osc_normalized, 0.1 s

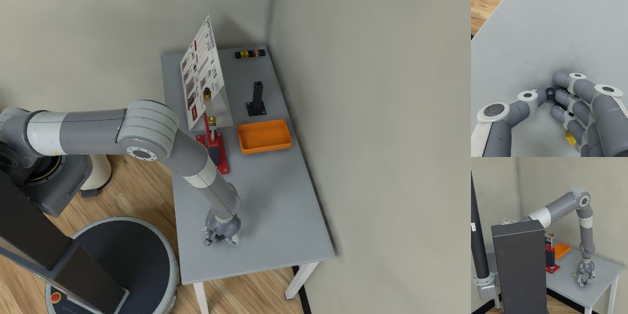R 214 -477 764, 0 0 -100, 20 98 0, 11, tips 0 -17 175, 30 13 177, 0 18 178, -30 13 177. Base. Camera -208 -671 1981, 51 20 -84, 40 -92 3

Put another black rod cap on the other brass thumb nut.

[0.000, 0.000, 0.000, 0.000, 0.000, 0.000, 1.00, 0.000, 0.000, 0.000, 0.000, 0.000, 0.000, 0.000, 0.000, 0.000, 0.000, 0.000, 0.000, 0.000, 0.000, 0.000]
